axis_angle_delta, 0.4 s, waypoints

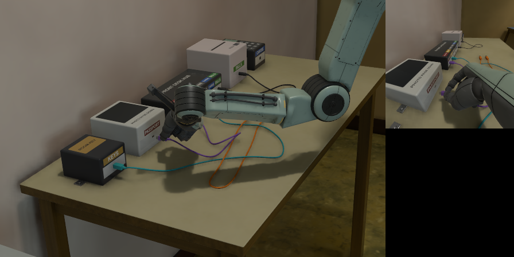R 610 -98 52, 52 -30 -80, -54 -84 -3, 0, tips 27 59 144, 27 79 151, 7 49 78, -13 45 71. Base. Camera 590 1473 805, -3 -91 -42, -100 6 -5

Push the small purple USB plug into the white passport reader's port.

position: -0.4 -0.3 1.2; rotation: 0.87 -0.49 -0.05 16.0; thumb: -0.1 1.1 -0.5; index: 0.0 -1.4 -0.4; middle: 0.0 0.0 0.0; ring: 0.0 0.0 0.0
base: 0.0 0.0 0.0
